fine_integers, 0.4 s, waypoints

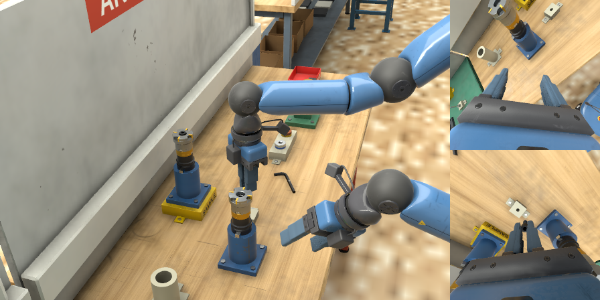R 672 -73 125, 0 0 -100, -60 80 0, 13. L 546 140 150, 63 -24 -74, -76 -41 -51, 68. Camera 563 915 849, 13 -83 -53, -99 -13 -5
67189,-7339,12483,-9985,29773,-12,1349,54631,13951,15044,-22772,15951,-10361,6801

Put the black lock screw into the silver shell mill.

66797,-4325,17200,-21718,22739,50,0,54629,13952,15056,-22769,15949,-10365,6801
